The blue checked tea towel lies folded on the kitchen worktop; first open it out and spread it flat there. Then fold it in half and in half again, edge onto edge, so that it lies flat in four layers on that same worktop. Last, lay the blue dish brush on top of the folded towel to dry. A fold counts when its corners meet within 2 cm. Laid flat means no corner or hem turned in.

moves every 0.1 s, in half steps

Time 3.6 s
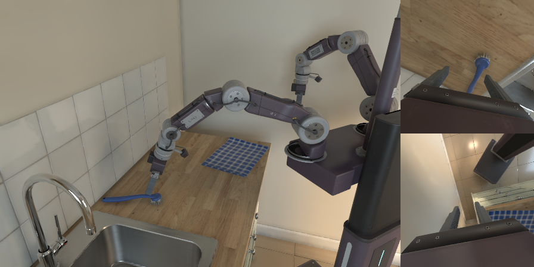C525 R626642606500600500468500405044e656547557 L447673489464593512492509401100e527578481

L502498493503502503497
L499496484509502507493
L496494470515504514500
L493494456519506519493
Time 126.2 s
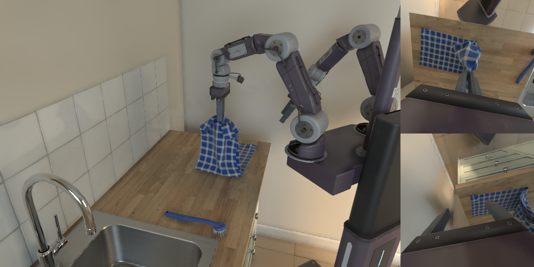C525 R602645592456588516468501405100e660540545 L519624539500600501461501408008e568542501

L488460464
L500490494
L512518521
L523546547
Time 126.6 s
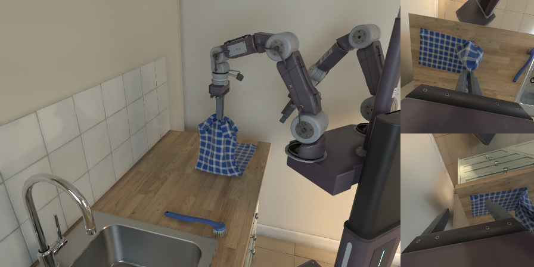C525 R602645592456588516468501405100e660540545 L519622538500600501461501408008e568542500

L528564562
L531574570
L533576571
L533578571
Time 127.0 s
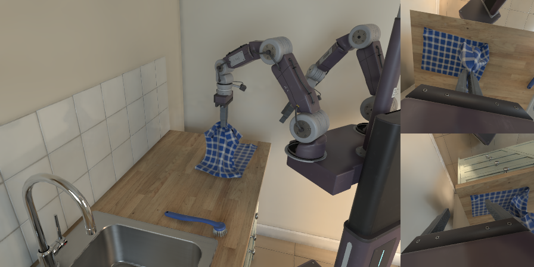C525 R602645592456588516468501405100e660540545 L525640554500600499461500408008e565547509

L533578571
L533578571
L533576571
L533578571
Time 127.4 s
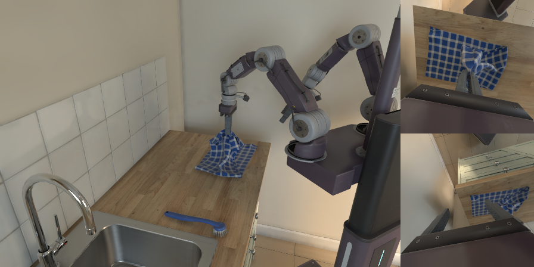C525 R602645592456588516468501405100e660540545 L532657569501600499461500408008e563556522

L532578574
L532578574
L531576572
L529568564
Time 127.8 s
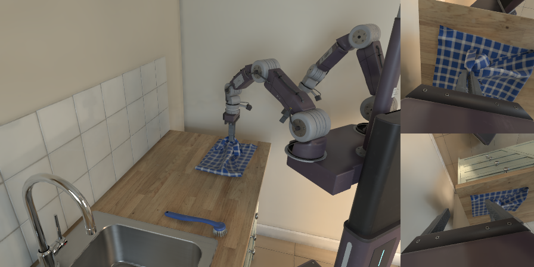C525 R602645592456588516468501405100e660540545 L538673584500600499461499408008e564570535

L525560555
L520548544
L516536535
L511524526
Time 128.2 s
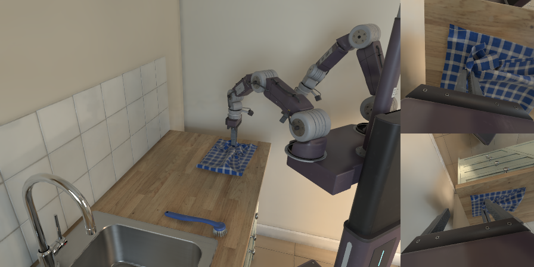C525 R602645592456588516468501405100e660540545 L542683593500600500461500408008e565583542

L507514514
L504506505
hold
hold
hold
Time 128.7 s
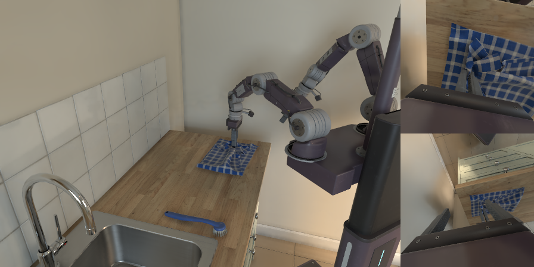C525 R602645592456588516468501405100e660540545 L543684594500600500461500408008e565586543

hold
L502500506
L507502514500498500500
L511504526502496499500
L515506537506496500500
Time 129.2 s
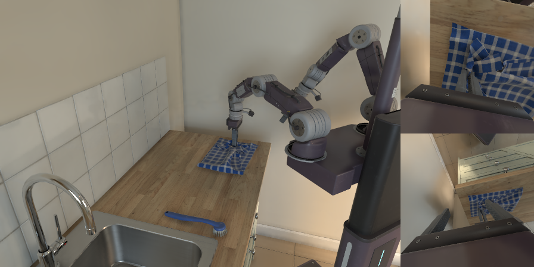C525 R602645592456588516468501405100e660540545 L543685597501600500462501407008e566589544

L518506545511498500500
L518502545515498499500
L512500534514498497500
L508500523510498499500
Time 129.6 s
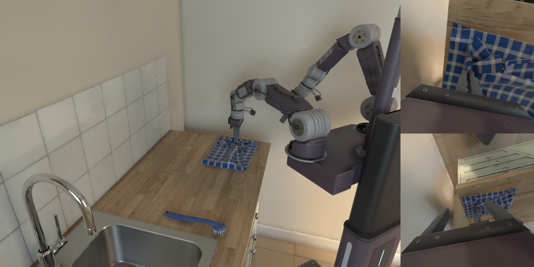C525 R602645592456588516468501405100e660540545 L547685606501600508464508407007e568593546

L504500511
hold
L502502499
hold
hold
